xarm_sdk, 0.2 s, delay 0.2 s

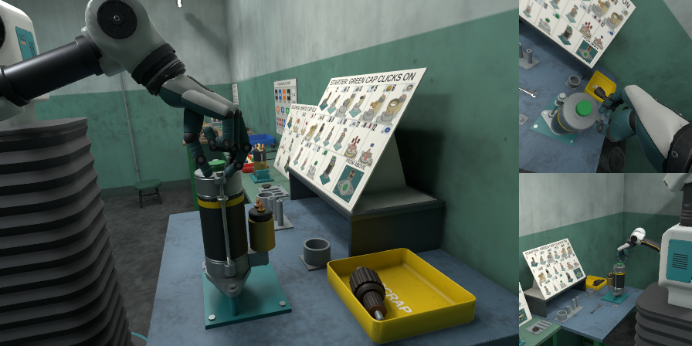R 487 -501 252, -1 -1 -100, 100 -5 -1, 16, tips 15 31 124, 23 62 126, 6 62 125, -10 40 66, -22 39 59. Base. Camera 460 -973 361, 18 95 -25, 98 -20 -7
arm.set_servo_cartesian([487.5, -500.8, 251.8, -179.5, 0.5, 87.0])
arm.set_gripper_position(144)
arm.move_thumb(14.9, 31.0, 124.3)
arm.move_index(23.4, 62.2, 125.5)
arm.move_middle(6.4, 62.3, 125.5)
arm.move_ring(-9.8, 40.2, 65.8)
arm.move_little(-21.6, 39.1, 59.3)
base.move(0.0, 0.0, 0.0)

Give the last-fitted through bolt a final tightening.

arm.set_servo_cartesian([488.9, -501.0, 249.5, -180.1, 0.2, 111.9])
arm.set_gripper_position(150)
arm.move_thumb(15.1, 30.2, 124.0)
arm.move_index(24.2, 61.6, 124.8)
arm.move_middle(6.4, 61.8, 124.9)
arm.move_ring(-9.8, 40.1, 65.8)
arm.move_little(-21.3, 39.5, 58.9)
